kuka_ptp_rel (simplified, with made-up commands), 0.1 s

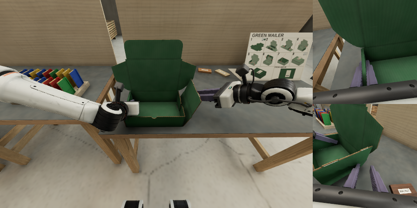R joints 96 73 -103 119 -95 26 3, 535 -181 866, 61 59 -53, 70 -72 0, 35. L joints 109 31 -127 126 -152 73 -63, 547 129 812, 83 0 -55, 0 -100 0, 9. Torso joints 207. Base. Head 0 44. Camera 152 -1 1180, 72 0 -70, -1 -100 0

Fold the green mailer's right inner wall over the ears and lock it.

R: PTP_REL {A1 0.51, A2 -3.06, A3 1.53, A4 1.91, A5 -7.29, A6 5.50, A7 11.62}
R: GRIP(35.0)
L: PTP_REL {A1 -0.02, A2 -0.03, A3 0.00, A4 -0.07, A5 0.02, A6 -0.05, A7 -0.02}
L: GRIP(0.0)
